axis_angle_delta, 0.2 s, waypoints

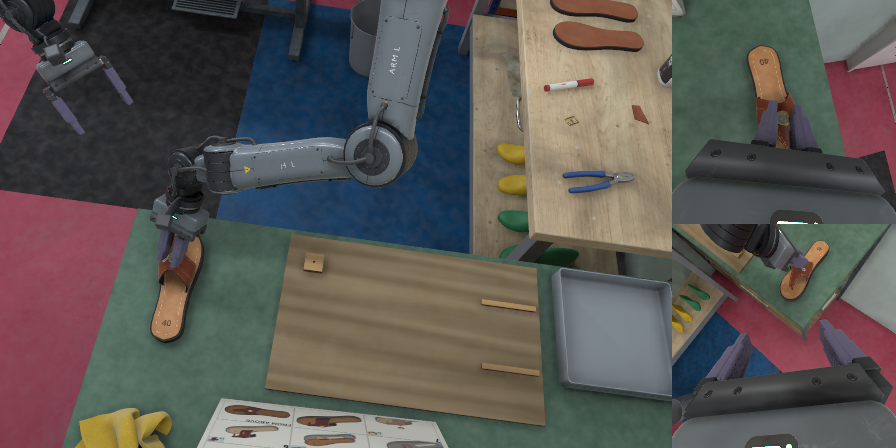R 472 -55 257, -7 62 -78, 100 4 -6, 94. L 517 195 92, 54 23 -81, 39 -92 0, 20. Base. Camera 607 686 1119, -35 -30 -89, -76 64 8

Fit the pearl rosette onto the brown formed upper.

right position: 0.0 0.0 0.0
left position: 0.1 0.0 -0.2; rotation: 0.51 -0.86 0.03 0.1; gripper: 0.0
base: 0.0 0.0 0.0
